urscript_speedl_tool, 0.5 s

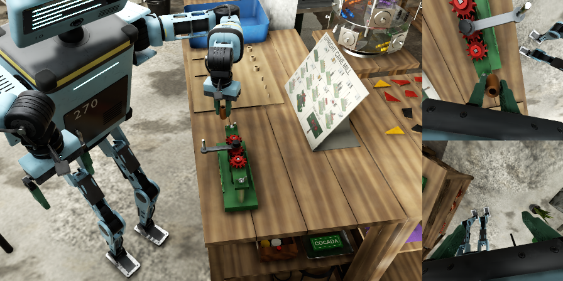R -346 622 490, 0 100 0, -61 0 -79, 110. L 10 788 923, 2 100 0, -93 2 36, 25. Base. Camera 1012, -3 71 71, 100 4 0

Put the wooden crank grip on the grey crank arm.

speedl(in_tool([0.000, 0.000, 0.000, 0.00, 0.00, 0.00]), a=5) # right
rq_move(0) # right
speedl(in_tool([0.208, 0.041, -0.037, 0.01, 0.00, -0.31]), a=5) # left
rq_move(255) # left
set_base([0.000, 0.000, 0.000])
